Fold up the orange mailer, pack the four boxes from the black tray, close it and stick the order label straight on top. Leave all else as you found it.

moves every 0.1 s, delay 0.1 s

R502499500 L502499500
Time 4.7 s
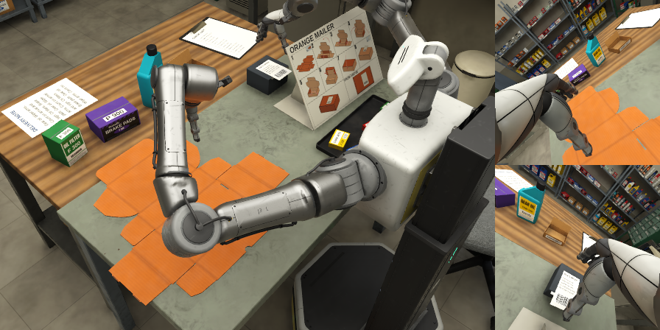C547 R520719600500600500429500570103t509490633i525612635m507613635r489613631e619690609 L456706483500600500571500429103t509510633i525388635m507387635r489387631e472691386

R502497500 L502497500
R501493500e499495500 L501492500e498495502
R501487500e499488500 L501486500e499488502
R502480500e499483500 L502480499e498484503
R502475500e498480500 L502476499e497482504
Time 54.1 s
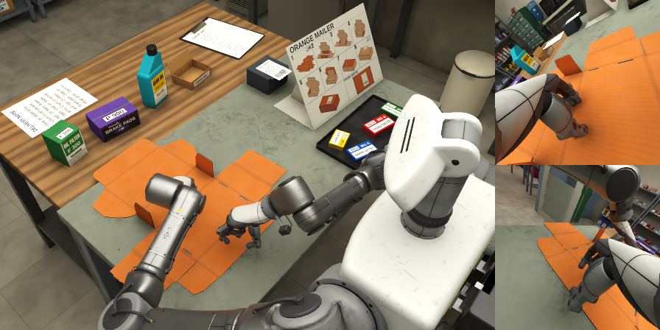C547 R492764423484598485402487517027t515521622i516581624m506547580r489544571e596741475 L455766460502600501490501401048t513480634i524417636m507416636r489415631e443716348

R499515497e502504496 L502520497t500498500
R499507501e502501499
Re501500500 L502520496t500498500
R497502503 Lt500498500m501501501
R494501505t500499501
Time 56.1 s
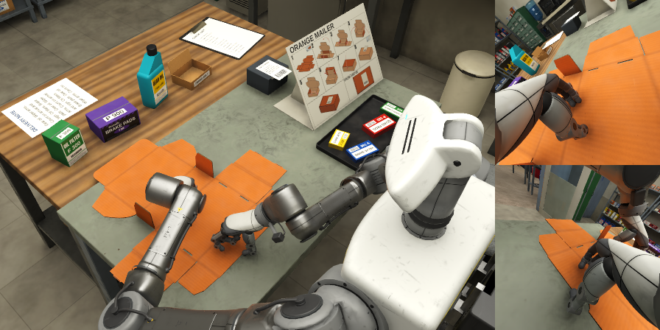C547 R488769424484598484402487517030t514518623i516581624m506547580r489544571e594743473 L455767460502600500489501401048t513481634i525416635m506416635r489415631e443716348

R494501509
R495500509t502511500 Lt499503501
R496499508t502513499 Lm501503501
R496497507t503515498 Lt499504501
R496494507t503517497
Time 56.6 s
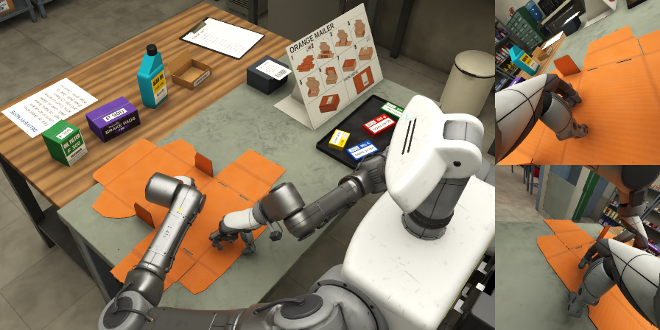C547 R487768424485598484402487518035t513513624i516581624m506547580r489544571e593743473 L455767460502600500489501401048t514480634i524416635m506416635r489415631e443716348

R496491507t503519496 Lt499505501
R495489507t504520496
R494487508t504521495
R492486510t504522495 Lt499506501
R490486510t504523494
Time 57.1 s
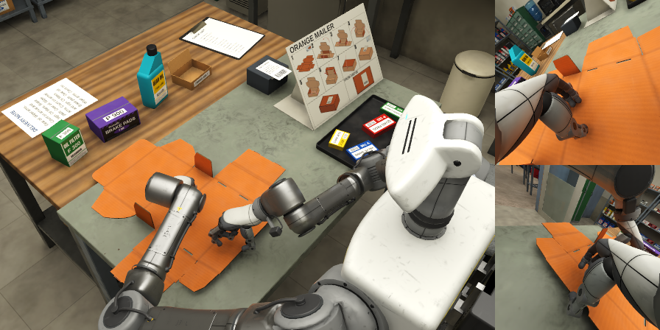C547 R487764425484597484402487518035t513513624i516581624m506547580r489544571e592741475 L455767460502600500489500401047t514480634i524416635m506417635r489415631e443716349

R492491509t505525494 Lt499507501
Rt505526494e497493507
R494501507 Lt499508501
hold
Rt504524495 Lt498509501
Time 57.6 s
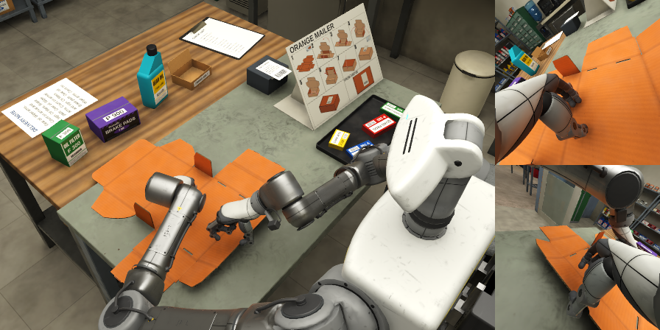C547 R486760426485598484402488518034t514514622i516581624m506547580r489544571e589739477 L455767461501600500489501401047t514480634i524416635m506417635r489415631e443716349

R493501507501500501500t504523496 Lm501501501
R492499510501504501500 Lt498510501
R492497513501508502500t504522496
R491496514501510502500
R491496515501510501500 Lt498511501
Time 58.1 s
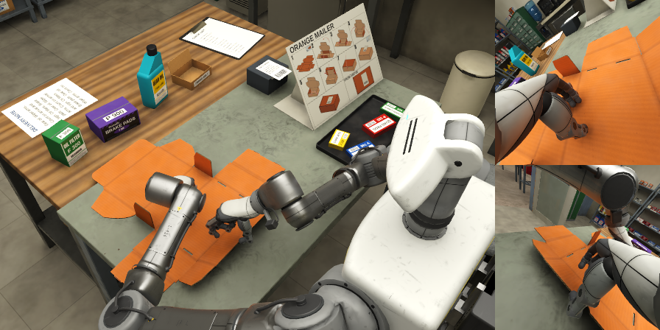C547 R485758427484598485404488525034t514514621i516581624m506547580r489544571e588740476 L455767461501600500489501401047t514480634i524416635m507417635r489415631e443716349

R492498516501510501500t504521498
R493499515501510501500 Lt498512501m501500501
R493500516502510501500t502515500
R494501518502508501500t502513500 Lt498513501
R497502523501502500500t501510501
